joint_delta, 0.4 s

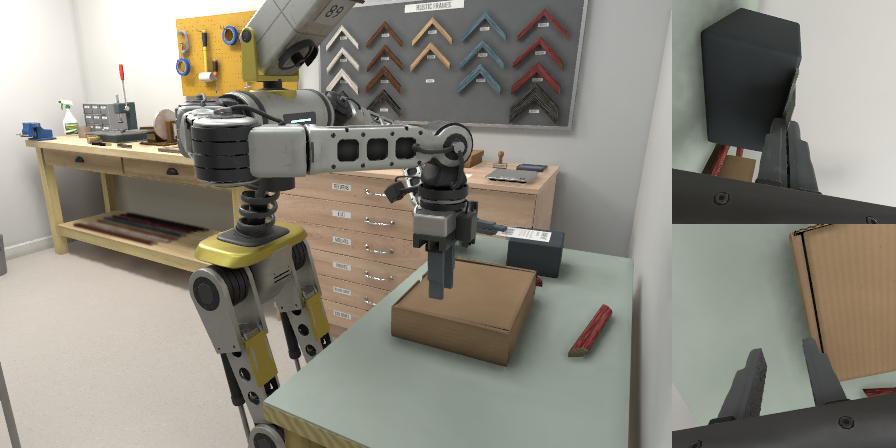R joints 89 42 -90 87 88 -88 45, 509 -213 127, 4 1 -100, -1 100 1, 34. L joints 43 69 -92 110 -69 -51 47, 491 275 75, 98 -21 0, 0 0 100, 0. Torso joints 447. Base. Camera 711 -847 417, -50 82 -29, 86 52 -1

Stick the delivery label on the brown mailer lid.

R500501500501500500501500 L507517506526519509484501
